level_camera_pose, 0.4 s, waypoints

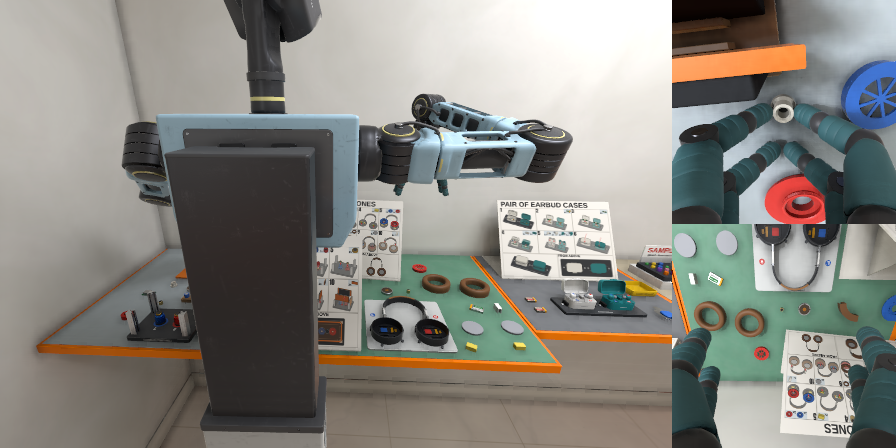R 243 211 861, 0 100 0, -100 0 2, 112, tips 19 -66 131, 19 66 131, -19 66 131, -19 -66 131. L -330 573 1044, 0 100 0, -99 0 16, 16, tips 19 15 131, 19 -17 131, -19 -10 131, -19 8 131. Base. Camera 590, 0 35 94, 100 0 0
R561553465500600500400500502112t500500500i500500500m500500500r500500500 L417643511500600500401500516016t500500500i500500500m500500500r500500500 B500500500

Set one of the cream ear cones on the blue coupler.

L417643511500600500401500516009t500495499i500507498m500509497r500490497
